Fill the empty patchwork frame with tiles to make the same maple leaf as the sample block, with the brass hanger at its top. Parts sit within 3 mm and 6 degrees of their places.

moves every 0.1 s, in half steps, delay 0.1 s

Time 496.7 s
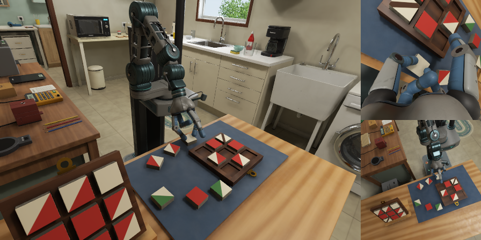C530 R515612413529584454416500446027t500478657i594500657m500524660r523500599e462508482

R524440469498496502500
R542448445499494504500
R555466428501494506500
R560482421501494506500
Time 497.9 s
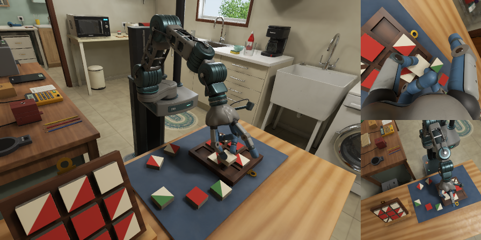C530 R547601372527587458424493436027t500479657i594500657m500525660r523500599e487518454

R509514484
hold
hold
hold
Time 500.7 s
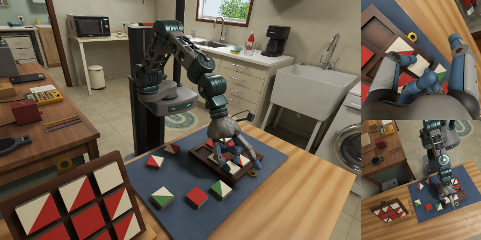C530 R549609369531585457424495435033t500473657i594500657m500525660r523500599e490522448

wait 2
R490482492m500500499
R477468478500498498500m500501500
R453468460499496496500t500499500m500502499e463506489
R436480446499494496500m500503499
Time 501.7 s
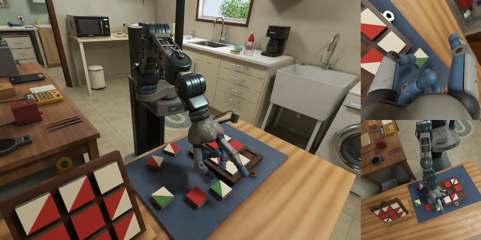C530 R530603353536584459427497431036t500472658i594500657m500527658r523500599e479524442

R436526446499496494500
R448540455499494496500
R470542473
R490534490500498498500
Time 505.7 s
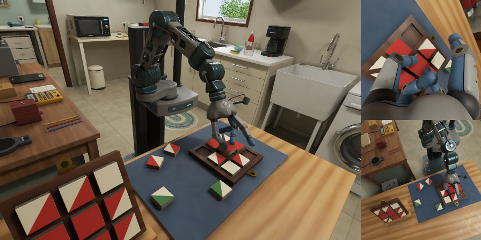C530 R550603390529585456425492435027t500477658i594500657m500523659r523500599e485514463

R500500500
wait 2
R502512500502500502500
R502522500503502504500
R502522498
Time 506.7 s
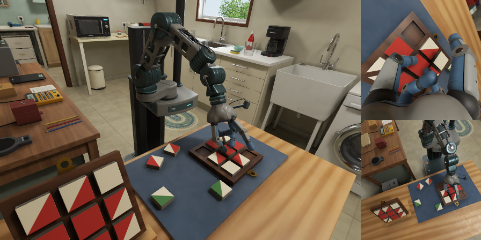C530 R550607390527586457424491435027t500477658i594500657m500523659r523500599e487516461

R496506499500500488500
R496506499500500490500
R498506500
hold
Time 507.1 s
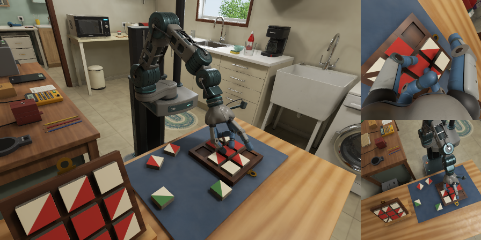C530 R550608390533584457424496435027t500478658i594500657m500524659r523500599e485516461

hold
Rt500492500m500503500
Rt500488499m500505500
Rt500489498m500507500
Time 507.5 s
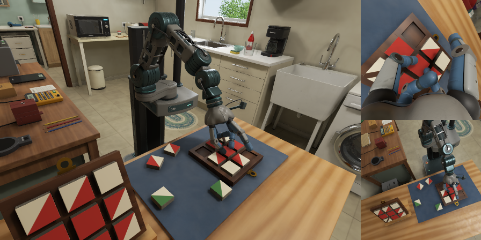C530 R550609390533584457424497435029t500475657i594500657m500523659r523500599e485516461

Rt500494500m500504501
Rt500501501m500499500
Rt500505503
Rt500509503
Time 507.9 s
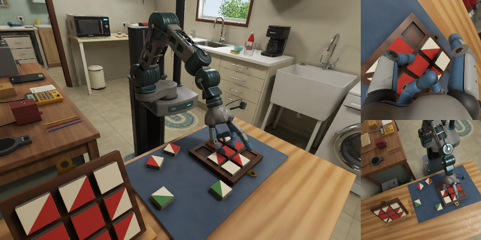C530 R550609390533584457424497435040t500468657i594500657m500528660r523500599e485516461

hold
Rt500502500
Rt500497497
Rt500491497
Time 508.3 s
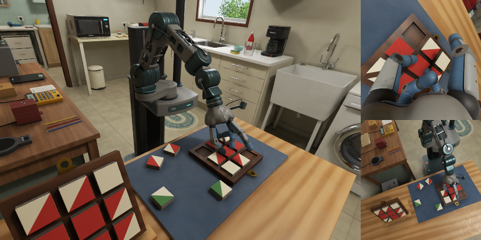C530 R550609390533584457424497435033t500475660i594500657m500526659r523500599e485516461

Rt500491497
R498498498t500497499
R486482501500496500500t500503501
R470468502500492500500t500506502m500501500
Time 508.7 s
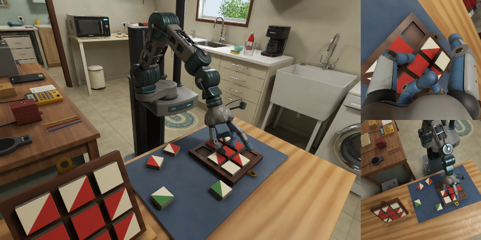C530 R549608390533584457424497435040t500467656i594500657m500526659r523500599e485516461

R440468506500486498500t500504501m500501499
R416482507502482500500m500502499
R404492507502482500500
R402498507502480500500m500501499
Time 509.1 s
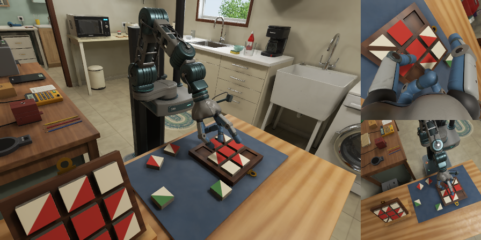C530 R535603391538584461431497427036t500472658i594500657m500527658r523500599e474513466

R402500509502480500500t500499500m500501499
R402500507504480499500
R404504507504480499500
R405512507502480500500
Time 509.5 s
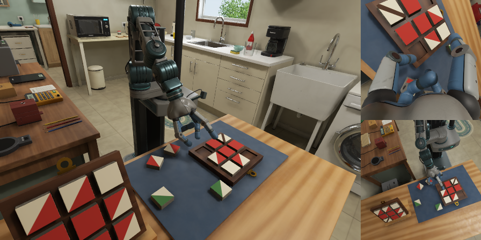C530 R515603393543584468443498418038t500471658i594500657m500528657r523500599e461512469

R416526507502482500500
R431538504504482499500
R460542502504484499500
R484536501502488500500
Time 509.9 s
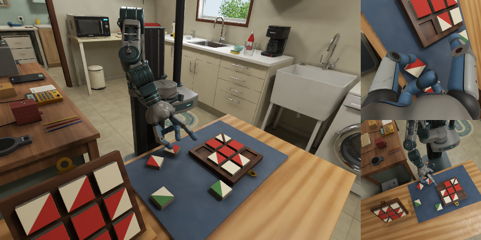C530 R498609394548584475454500411038t500471658i594500657m500528657r523500599e453514468

R500520500
hold
R500500500500500500500
hold
hold
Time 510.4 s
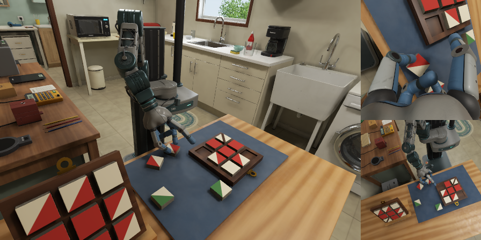C530 R498613395549584477458500409038t500471658i594500657m500528657r523500599e452516464

hold
Rt500507500m500493500
hold
Rm500493500
Rt500504499m500493499
Rt500505499m500493500
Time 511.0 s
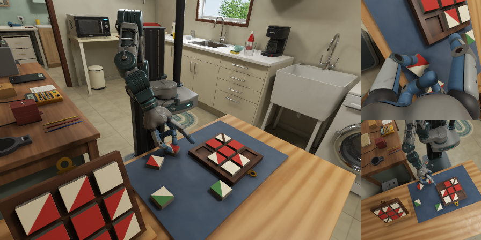C530 R498612395549584477458500409028t500477658i594500657m500523658r523500599e452516464

Rt500506498m500492499
Rt500507497m500491498
Rt500508496m500489496
Rt500509495m500487494
Rt500510494
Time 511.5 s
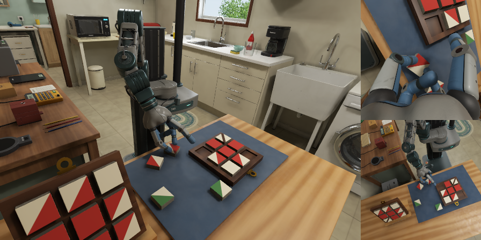C530 R497612395549584477458500409027t500477658i594500657m500523660r523500599e452516464

hold
hold
R504478499500504502500e500496518
R510454498500512502500
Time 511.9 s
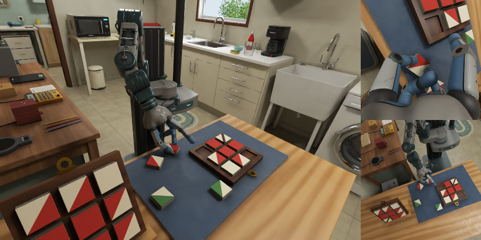C530 R497612395549584477457500409027t500477657i594500657m500524660r523500599e452516464

R534440497499520504500
R562444496497524507500
R586464493497528507500
R594482491497530507500
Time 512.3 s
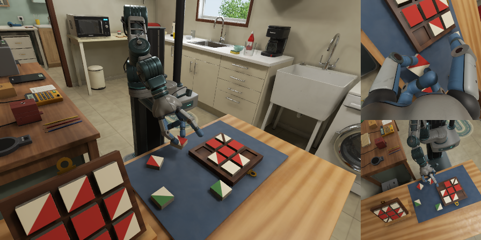C530 R506601393542586469444497417027t500478656i594500657m500524660r523500599e455512472

R594498489497528507500
R586506491499528506500
R564516493499524506500
R542522496499518504500
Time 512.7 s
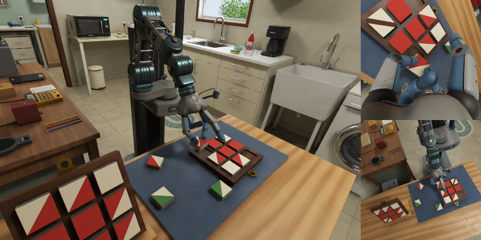C530 R525600391531587461428494430027t500478656i594500657m500524660r523500599e467511470

R520516498
R504504501498502500500
R498500502
hold
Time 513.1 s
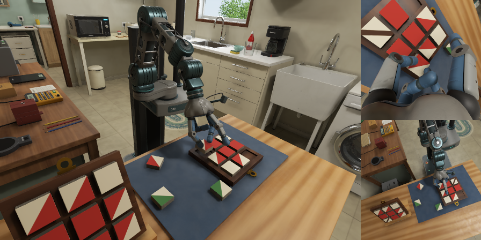C530 R528603391527587459425492435027t500478656i594500657m500524660r523500599e472511468

hold
R502514502497502505500
R505524503496504509500
R504522501498502509500
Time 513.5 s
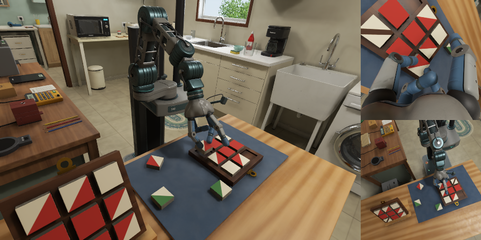C530 R529605391525587457424490435027t500478656i594500657m500524660r523500599e473512468

R500512500
R500504500500500498500
R504502501499500496500
R500504500500500492500
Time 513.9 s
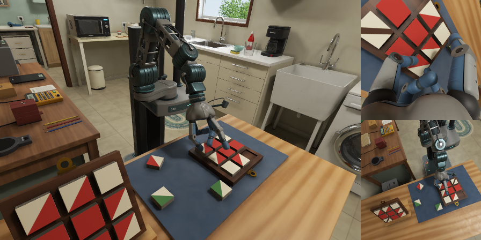C530 R529607391523587457424488436027t500478656i594500657m500524660r523500599e475512467

R494506499500500488500
R494506499500500490500
R498506500
R500504500
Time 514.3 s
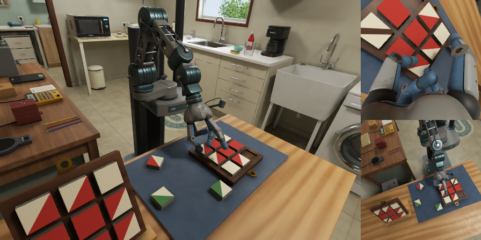C530 R529608391528586457423493436027t500478656i594500657m500524660r523500599e473512467

hold
hold
Rt500493500m500504500
Rt500489500m500506500
Rt500487499m500508500
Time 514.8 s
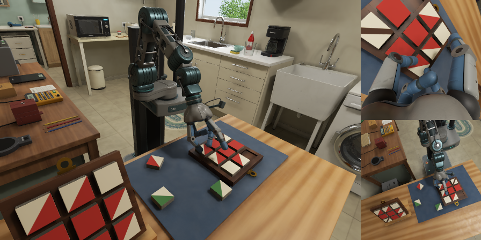C530 R529609391528586457423493436029t500476656i594500657m500524659r523500599e473512467

Rt500495501m500504500
Rt500501502m500500499
Rt500506503m500497499
Rt500509502
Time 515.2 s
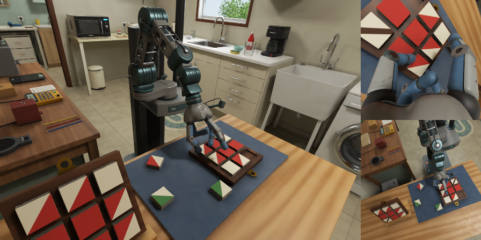C530 R528609391529586457423493436041t500470657i594500657m500530659r523500599e473512467

Rt500510502
Rt500504500
Rt500499498
Rt500491497
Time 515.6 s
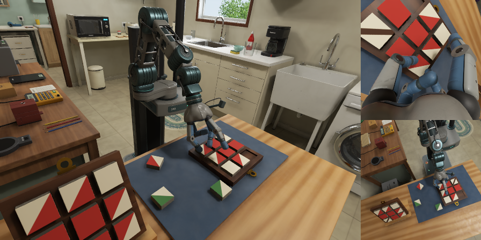C530 R529609391529586457424493436031t500478659i594500657m500528659r523500599e473512467

Rt500491497
R498496498t500491497
R485482495500494498500t500499500
R465468489500486498500t500502502m500500499
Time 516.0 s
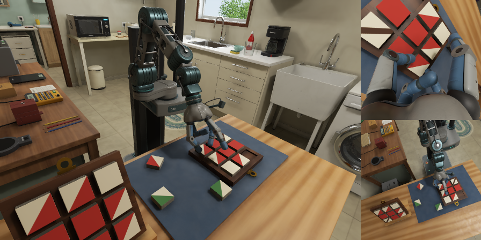C530 R528608391529586457424493436041t500468655i594500657m500528659r523500599e473512467

R432468477499476496500
R408480467501470496500t500503501m500501499
R394492462503466495500e436516478
R393500462503464495500e436526464
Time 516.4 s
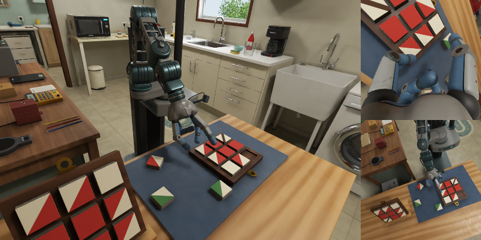C530 R513603386538585463436495423037t500471657i594500657m500528658r523500599e464512467

R393504464501464496500
R397510464501466496500
R409526465503466495500
R425542472503466495500
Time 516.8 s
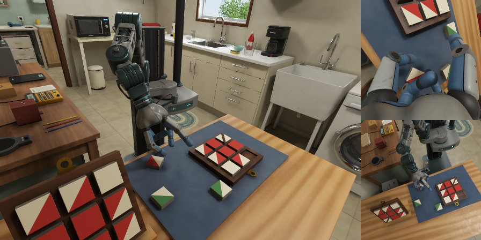C530 R491604379548584475458497409037t500472657i594500657m500528658r523500599e451518458

R456544482503472495500
R484536493502480498500
R500520500
R502506500500498500500
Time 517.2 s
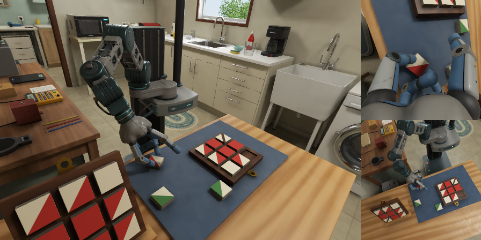C530 R483612376554583487476500403037t500472657i594500657m500528658r523500599e444528446

hold
R500500500
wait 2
Rt500506500m500493500
hold
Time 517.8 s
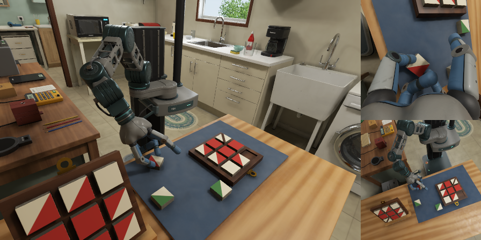C530 R483612376554583487476500403037t500472657i594500657m500528658r523500599e444528445

Rm500492500
Rt500502500m500494499
Rt500504500m500493499
Rt500505500m500491498
Rt500507499m500490497
Rt500509498m500488496
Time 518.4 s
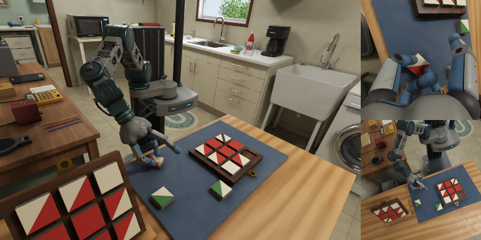C530 R483612376554583486476500403027t500476659i594500657m500522659r523500599e444528445

Rt500510496m500486494
Rt500511494
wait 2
R504476501500502500500
R513452502500506502500
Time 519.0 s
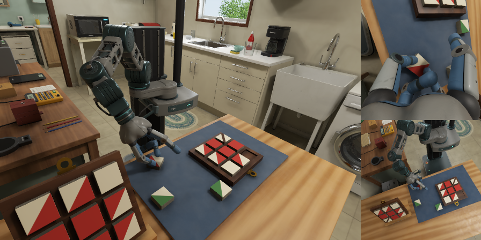C530 R483612376554583486476500403027t500477658i594500657m500523659r523500599e444528445

R540440506500512502500
R571446510498516502500
R591464514498518502500e545468542
R599482517498518502500
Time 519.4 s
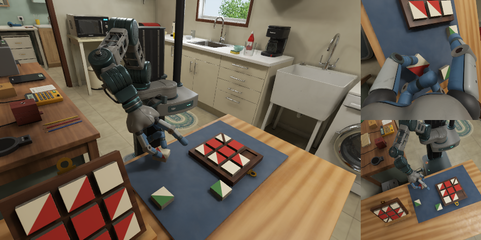C530 R491602377552584482468499405027t500478658i594500657m500524660r523500599e449521451

R599494517498520502500
R603498516498518502500
R603500516499518504500
R601500516499518504500
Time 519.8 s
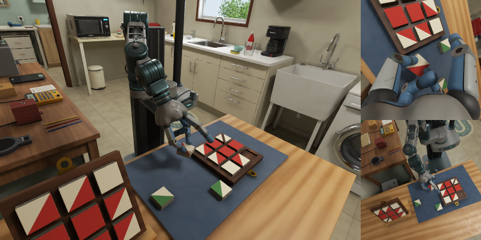C530 R512599380547584474456498410027t500478658i594500657m500524660r523500599e460516458

R603500516498518502500
R603498516498518502500
R603500516498520502500
R603500516498520502500
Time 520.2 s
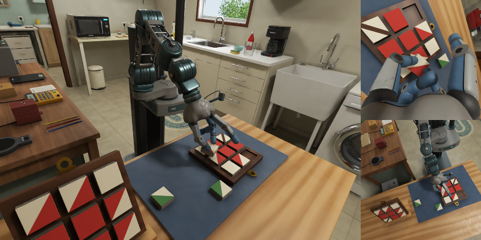C530 R534599383541585468444496417027t500478658i594500657m500524660r523500599e472514459

R603498516499518504500e567510497
R601500514499518504500
R597504515498518502500
R591508514498518502500
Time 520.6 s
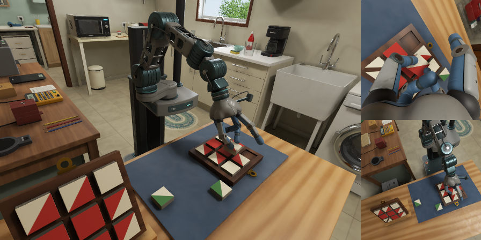C530 R555599386534586462433494426027t500478658i594500657m500524660r523500599e486516459

R566516511498516502500
R540522506498512502500
R517516503
hold
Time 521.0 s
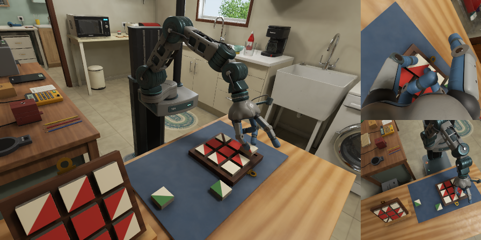C530 R570603389528586458425493434027t500478658i594500657m500524660r523500599e500519457

R500500500
hold
hold
R502510500498500502500
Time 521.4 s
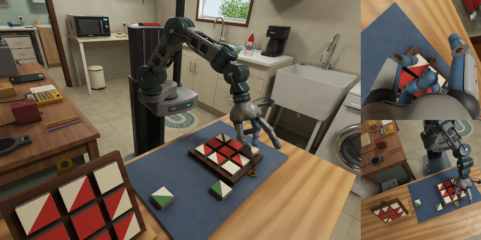C530 R571603389528586458425493435027t500478658i594500657m500524660r523500599e501519457

R504522501497500505500
R504522501
R502512502
R500504500500502498500
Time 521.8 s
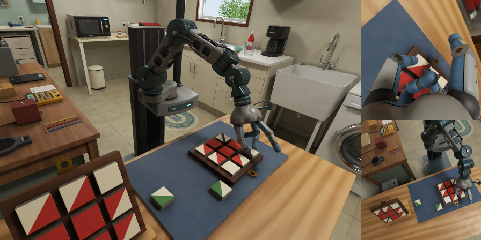C530 R572607389526586457425490435027t500478658i594500657m500524660r523500599e503520457

R502504500499500496500
R498504500500500492500
R496506499500500488500
R496506499500500490500
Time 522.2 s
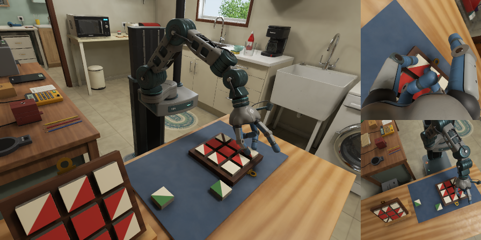C530 R571608389530585457424493435027t500478657i594500657m500524660r523500599e502520457

R498506500
hold
hold
hold
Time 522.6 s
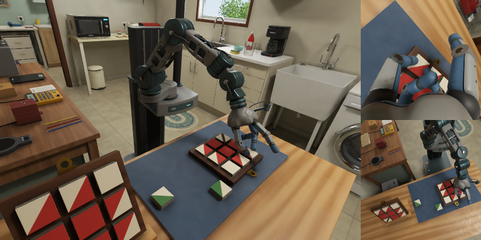C530 R571609389532584457424496435027t500478657i594500657m500524660r523500599e500520457

Rt500489500m500504500
Rt500489498m500506500
Rm500509500
Rt500496500m500505500
Rt500502501m500501498
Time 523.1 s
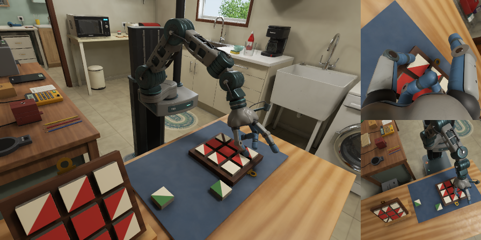C530 R571609389532584457424496435043t500468656i594500657m500530660r523500599e500520457

Rt500504501m500498498
Rt500504501
hold
hold
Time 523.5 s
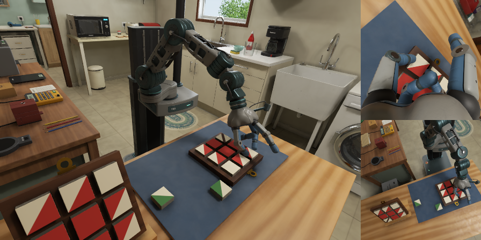C530 R571609389532584457424496435038t500471657i594500657m500528658r523500599e500520457

hold
R500472500t500485500i473500505m500516500r488500525
R500442500500498498500t500472500i466500501m500528500r442500556
R498416500499496496500t500466501i481500500m500538500r419500556
R495404503501494496500t500461499i505500496m500541499r411500537
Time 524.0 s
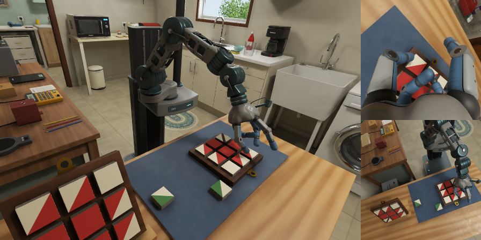C530 R571603389533584457424496435062t500459658i575500661m500540658r513500621e498518458

R490396510501494496500t500461499i526500497m500541499r422500511
R483400516500494498500t500470499i523500499m500526500r454500501
R467422531500494498500i516500499m500518499r473500498
R454450544501494496500r488500498
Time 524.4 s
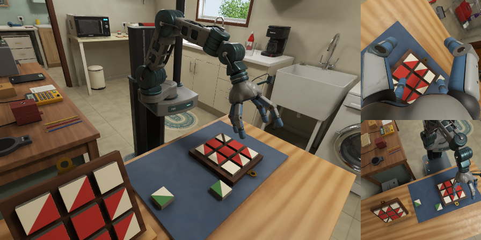C530 R569582391537583458427498431155t500412658i587500658m500586658r418500660e490513463

R451476549
R457492541502496498500
R476500523
hold
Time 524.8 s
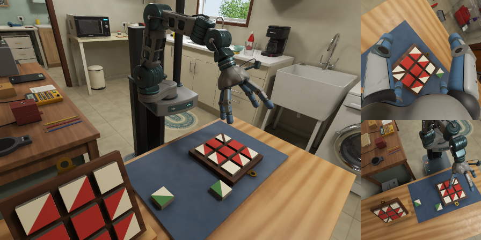C530 R560575400541582459430500429160t500406658i594500657m500594658r406500658e478509471

hold
R502502500
hold
hold
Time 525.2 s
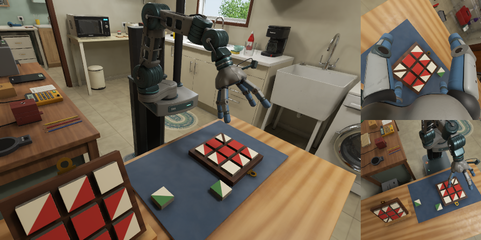C530 R558575401541582460430500429160t500406658i594500657m500594658r406500658e477509472

hold
hold
hold
hold
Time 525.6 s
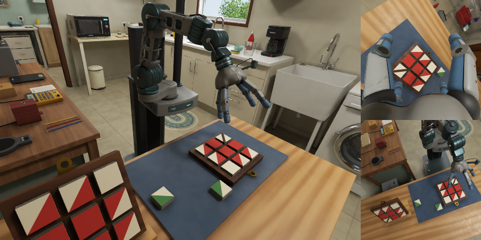C530 R558575401541582460430500429160t500406658i594500657m500594658r406500658e477509472

hold
hold
